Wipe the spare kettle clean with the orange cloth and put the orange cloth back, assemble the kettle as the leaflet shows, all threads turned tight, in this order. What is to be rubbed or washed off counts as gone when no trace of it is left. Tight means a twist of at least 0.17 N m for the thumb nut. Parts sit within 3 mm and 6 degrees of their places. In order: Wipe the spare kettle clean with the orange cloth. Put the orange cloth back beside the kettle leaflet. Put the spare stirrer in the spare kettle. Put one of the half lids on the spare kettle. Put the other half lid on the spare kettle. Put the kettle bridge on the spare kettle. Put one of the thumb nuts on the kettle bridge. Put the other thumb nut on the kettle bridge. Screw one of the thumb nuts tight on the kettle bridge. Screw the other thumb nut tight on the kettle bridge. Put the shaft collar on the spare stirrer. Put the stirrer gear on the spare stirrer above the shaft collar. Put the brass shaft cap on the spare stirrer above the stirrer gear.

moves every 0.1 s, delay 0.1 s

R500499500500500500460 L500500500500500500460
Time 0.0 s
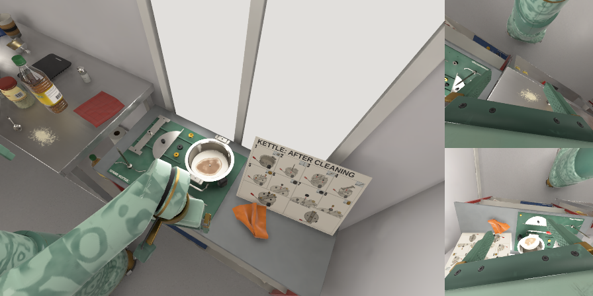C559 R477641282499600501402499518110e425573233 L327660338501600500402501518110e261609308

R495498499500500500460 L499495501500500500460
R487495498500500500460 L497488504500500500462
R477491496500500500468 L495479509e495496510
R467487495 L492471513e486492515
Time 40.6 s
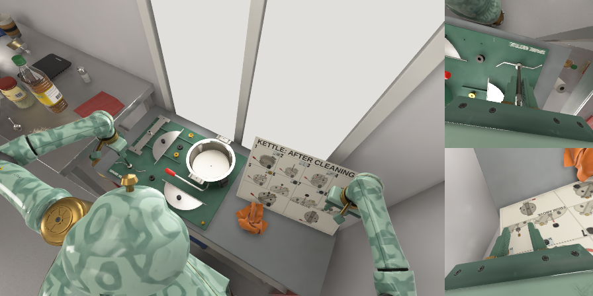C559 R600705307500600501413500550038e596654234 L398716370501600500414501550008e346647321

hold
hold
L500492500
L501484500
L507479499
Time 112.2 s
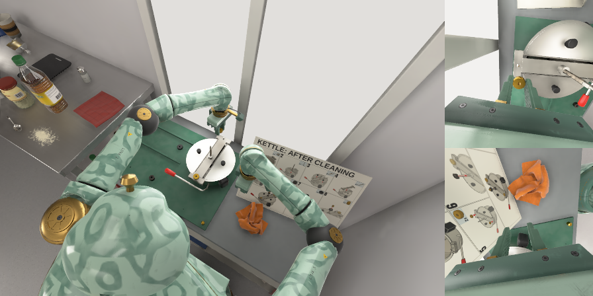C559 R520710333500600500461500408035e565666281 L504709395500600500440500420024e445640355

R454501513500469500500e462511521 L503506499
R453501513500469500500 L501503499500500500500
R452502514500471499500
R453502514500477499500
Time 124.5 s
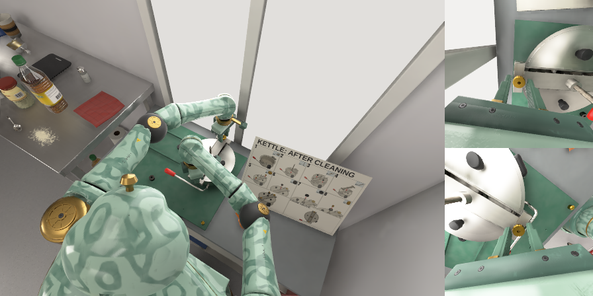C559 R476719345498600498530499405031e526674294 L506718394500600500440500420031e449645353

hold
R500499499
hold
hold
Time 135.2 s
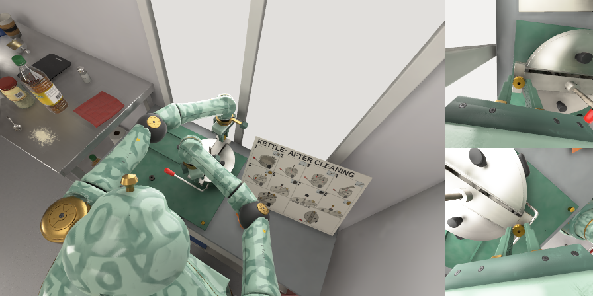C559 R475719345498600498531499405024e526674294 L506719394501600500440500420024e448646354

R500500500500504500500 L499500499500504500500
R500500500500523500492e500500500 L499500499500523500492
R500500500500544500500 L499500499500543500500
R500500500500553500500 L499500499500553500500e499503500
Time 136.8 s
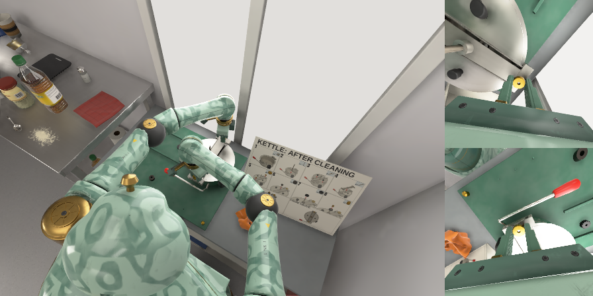C559 R476720345498600498441500581024e530663297 L506719394501600500532500595024e446653354

R499499500500510500510 L499500499500511501510
R499499500500501500507 L499500499500502500507
hold
L500499500
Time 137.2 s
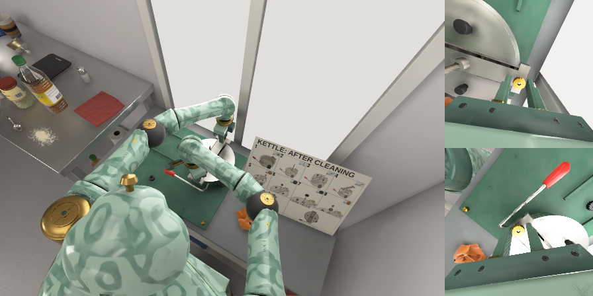C559 R475720345498600498449500586031e530662297 L506719394501600500541500591031e445653354

R500499499500496500500 L500499500500496500500
R500499499500477500500 L500499499500477500500
R500499499500457500500 L500499499500456500500
R500500499500448500500 L500499500500447500500
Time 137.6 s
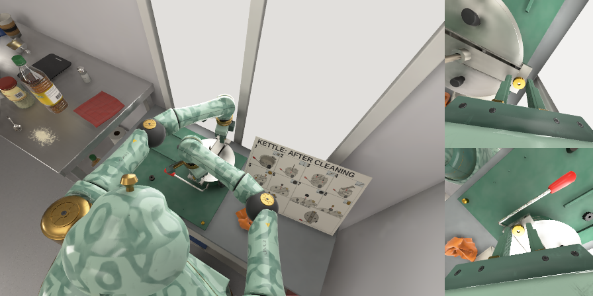C559 R475719345498600498417499555031e530663297 L506719394500600500497500600031e446652354

R500500500501446500500 L500499500500446500500e501494499
R500500500501446500500e496512497 L500499499500446499500
R500500499500446499500 L500499499500446499500
R500500499500446499500 L499500499499446500500
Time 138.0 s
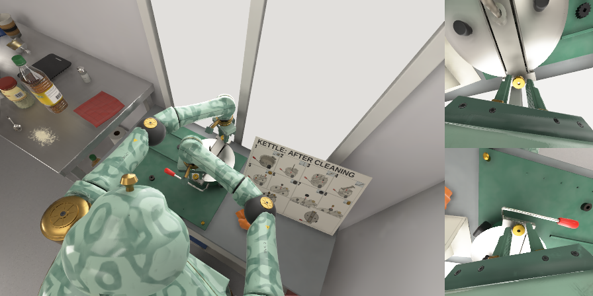C559 R475719345498600499403498475031e529668296 L506719394500600500424500565031e446650354

R500500500500446500500 L500500500499446500500
R500500500500446500500 L501499500500446499500e501493500
R500499499500446500500 L500499499500446499500
R499499499500446500500 L499499499500446500500
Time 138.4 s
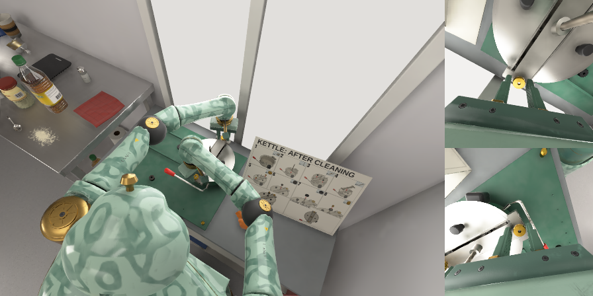C559 R476719345498600498453497412031e528671295 L506719394501600500401501487031e447648354

R499500499501446500500e495510498 L499499500500446500500
R500500499500446500500 L500499500500446499500
R500500499500450500500 L500499499500450500500e503493499
R500500500501469500500 L500499499500469500500
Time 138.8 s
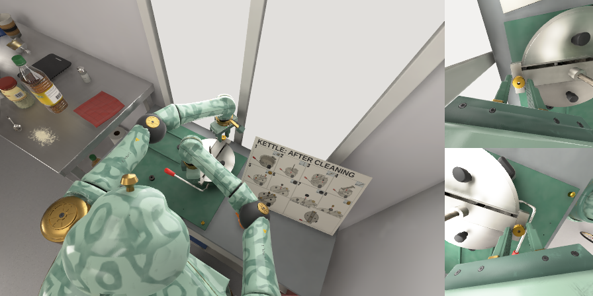C559 R475719345498600498522499402031e526674294 L506719394500600500433500426031e448646354

hold
R500499499500499499500
hold
R500499500500500500487 L500500499500500500487
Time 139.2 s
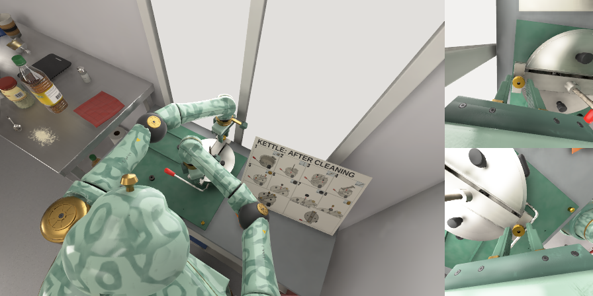C559 R475719345498600498531499405031e526674294 L506719394500600501440501420031e448645354

R500500500
L500499499
hold
R500500500500513500492 L500499499500513500492
R500500500500535500500 L500499499500535500500
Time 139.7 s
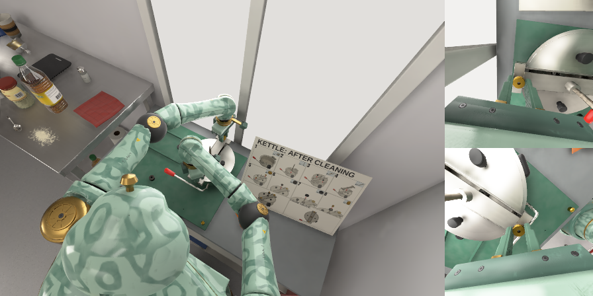C559 R475719345498600498528499404024e526674294 L506719394500600501438501422024e448646354

R500500500500550500500 L500499499500549500500
R500500500500554500500 L500499499500554500500
R500500500500555500500 L500499499500555500500e499503501
R500499500500555500500 L500499499500555501500
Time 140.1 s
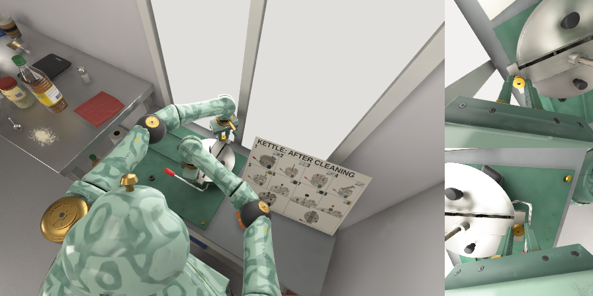C559 R475719345498600498447497415024e528671295 L506719394501600501400501494024e447648354

R500499500500555500500e502495502 L499499499500555501500
R500499500500554500500 L499499499500554500500
R500499500500555500500 L499499500500554500500
R500499500500555500500 L499499500500554501500
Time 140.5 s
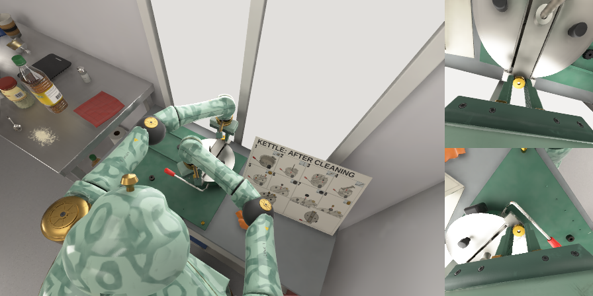C559 R476719345498600498404497471024e529668296 L506719394501600500422501562023e446650354

R500499500500555500500 L500499500500554501500e502502498
R500499500500555500500 L500499499501554500500
R500499500500554500500 L500499499501554500500
R500499500500554500500 L499499499500554501500
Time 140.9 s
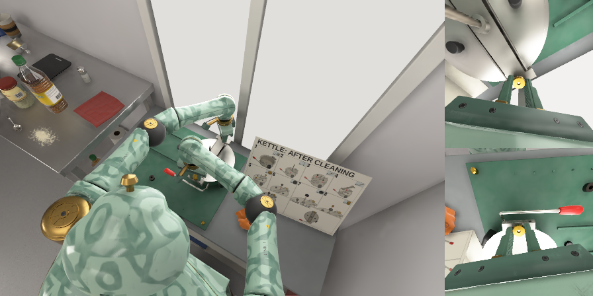C559 R476720345498600498421499561024e530664297 L506719394501600500504500600023e446652354

R499499500500542500500 L499499499500542501500
R499499500500519500500 L499499500500519500500
R499499500501505500510 L500499500500505500510
R499499500501500500507 L500499499500500500507
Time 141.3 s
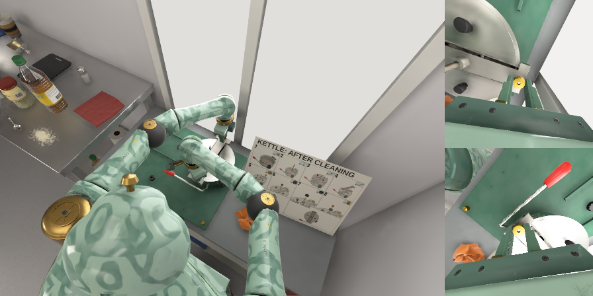C559 R476720345498600498449500586023e531662298 L506719394500600500541500591024e446654354

hold
hold
R500499499500488500500 L499499500500488500500
R500499499500466500500e497509498 L499499500500466500500
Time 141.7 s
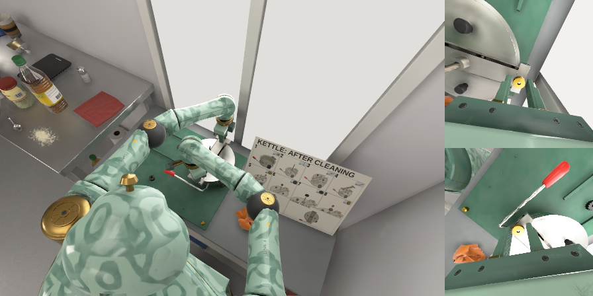C559 R476719345498600499443500582030e531662297 L506719394500600500534500594030e446653354

R500500499500450500500 L500499500500450500500
R500500499500446499500 L500499499500446500500e501493501
R500500499500446499500 L500500499500446500500
R500500500500446500500 L500500500500446500500
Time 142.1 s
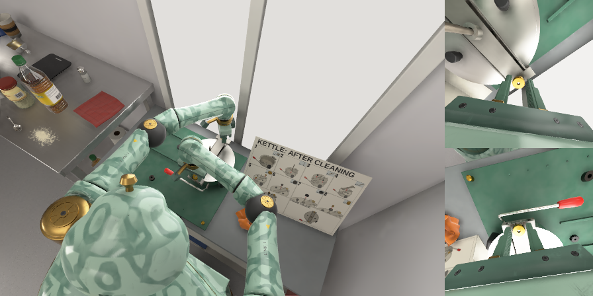C559 R476719345498600499404499527030e530667296 L506719394500600500467500594030e446651354

R500500500500446500500 L500499499500446499500
R500499499500446500500 L500499499500446499500e500493500
R499499499500446500500 L499499499500446500500
R499500499500446500500 L500499499500446500500
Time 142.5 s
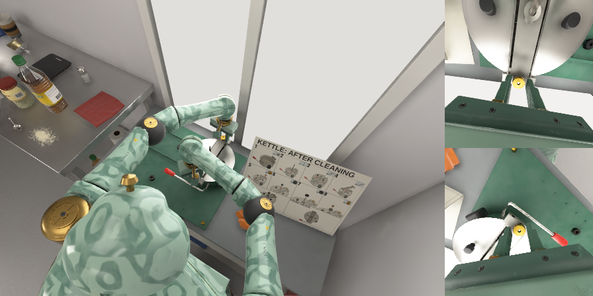C559 R476719345498600498415497447030e528669295 L506719394500600500408500539030e447649354

R500500500501446499500e495510497 L500500499500446499500
R500500500501445500500 L500499500499446499500
R500500499500446500500 L500499500499446499500
R500500499500446500500 L500499499500446500500e503492499
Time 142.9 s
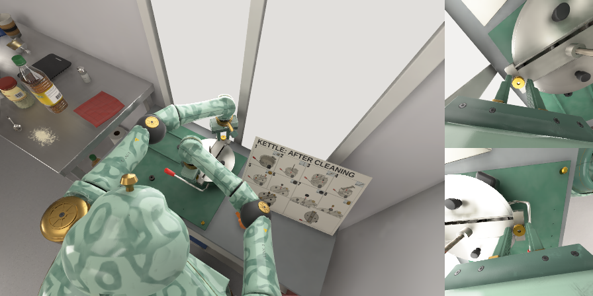C559 R476719345498600499483498402030e527673294 L506719394501600500409500458030e447647354

R500500499500458500500 L499499499500458500500
R500499500500480500500 L500499500500480500500
R500499500
hold
